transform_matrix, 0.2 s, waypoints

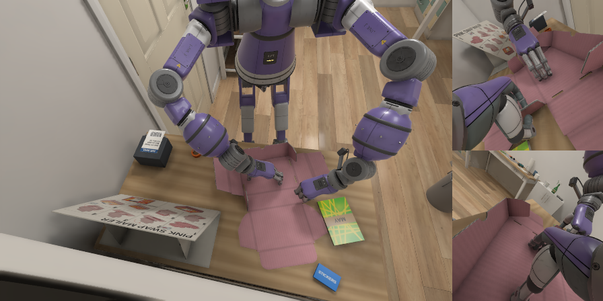R 441 -57 15, 2 2 -100, 2 100 2, 96, tips 16 -8 123, 21 106 124, 4 106 125, -12 107 121. L 522 92 28, 0 0 -100, -12 99 0, 5, tips 17 -31 107, 18 -58 108, 6 -44 74, -10 -40 66. Base. Camera 813 -128 828, -53 -8 -84, 1 99 -10
right matrix: -1.000 0.015 0.019 0.441 0.016 1.000 0.018 -0.057 -0.019 0.019 -1.000 0.015; gripper: 0.096; thumb: 0.016 -0.008 0.123; index: 0.021 0.106 0.124; middle: 0.004 0.106 0.125; ring: -0.012 0.107 0.121
left matrix: -0.993 -0.118 0.002 0.522 -0.118 0.993 -0.001 0.092 -0.002 -0.001 -1.000 0.028; gripper: 0.005; thumb: 0.017 -0.031 0.107; index: 0.018 -0.058 0.108; middle: 0.006 -0.044 0.074; ring: -0.010 -0.040 0.066
base: 0.000 0.000 0.000

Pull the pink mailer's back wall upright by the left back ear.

right matrix: -1.000 0.013 -0.005 0.438 0.013 0.999 -0.043 -0.062 0.004 -0.043 -0.999 -0.003; thumb: 0.014 -0.008 0.122; index: 0.020 0.106 0.124; middle: 0.003 0.100 0.128
left matrix: -0.992 -0.126 -0.002 0.523 -0.126 0.992 -0.001 0.093 0.003 -0.001 -1.000 0.027; gripper: 0.000; thumb: 0.017 -0.035 0.107; index: 0.019 -0.053 0.108; middle: 0.006 -0.044 0.075
base: 0.000 0.000 0.001
